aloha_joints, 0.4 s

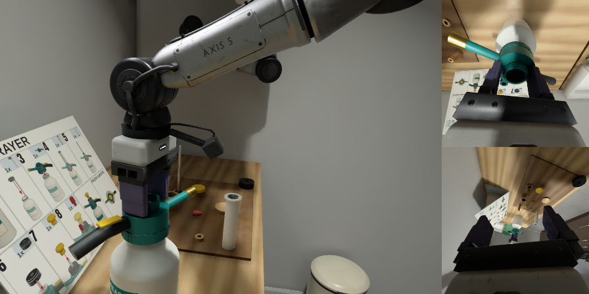R joints -22 14 -1 140 34 -100 -90, 261 -196 376, 16 39 -91, -92 -27 -28, 94. L joints -32 57 -5 104 48 -62 -4, 227 487 230, 0 -1 -100, 34 94 -1, 51. Torso joints 707. Base. Camera 134 919 450, -3 -96 -29, -100 1 8
[-0.567, 0.991, -0.089, 1.820, 0.845, -1.089, -0.067, 0.54, -0.381, 0.239, -0.023, 2.435, 0.598, -1.754, -1.575, 1.00, 0.707, 0.000, 0.000, 0.000]

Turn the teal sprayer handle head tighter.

[-0.559, 0.779, 0.097, 1.819, 0.743, -1.265, 0.611, 0.54, -0.381, 0.239, -0.023, 2.435, 0.598, -1.753, -1.575, 1.00, 0.707, 0.000, 0.000, 0.000]
